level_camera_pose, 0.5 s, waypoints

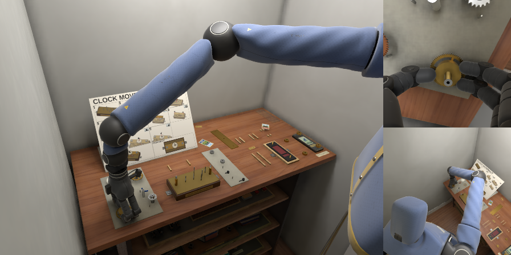R -219 761 634, 0 100 0, 66 0 -75, 33, tips 0 -29 158, 15 28 160, -15 26 160. Base. Camera 1630, 2 53 85, 100 -4 0
R445690409500600500566500425033t500500500i500500500m500500500 B500500500

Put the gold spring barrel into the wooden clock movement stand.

R445687408500600500566500425017t500511496i500491497m500491497
